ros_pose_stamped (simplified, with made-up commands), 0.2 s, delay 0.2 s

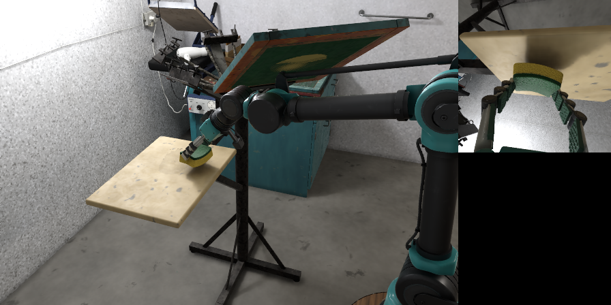R 893 -200 65, 62 -18 -76, 27 96 0, 77. Camera 383 749 667, 34 -80 -50, -93 -38 -2
pose: {position: {x: 0.8933, y: -0.1997, z: 0.0655}, orientation: {x: 0.131, y: 0.930, z: -0.047, w: 0.341}}
gripper: {position: 0.0767}

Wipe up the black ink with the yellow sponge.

pose: {position: {x: 0.8761, y: -0.1883, z: 0.0488}, orientation: {x: -0.004, y: 0.940, z: 0.002, w: 0.341}}
gripper: {position: 0.0760}
